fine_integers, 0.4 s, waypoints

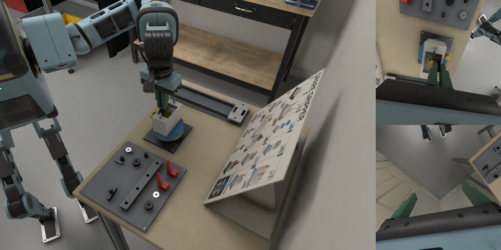R 429 -54 1186, 0 0 -100, 0 100 0, 110. L 337 486 985, -1 1 -100, -85 -53 0, 7. Base. Camera 904 254 1554, -59 34 -74, 47 88 3
42855,-5447,118610,13,31413,16,11000,33714,48623,98504,-27450,15211,141,663,0,0,0

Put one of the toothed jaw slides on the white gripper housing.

42856,-5446,118611,14,31414,17,11000,33651,48701,97957,-27442,15208,144,21,-3,4,1
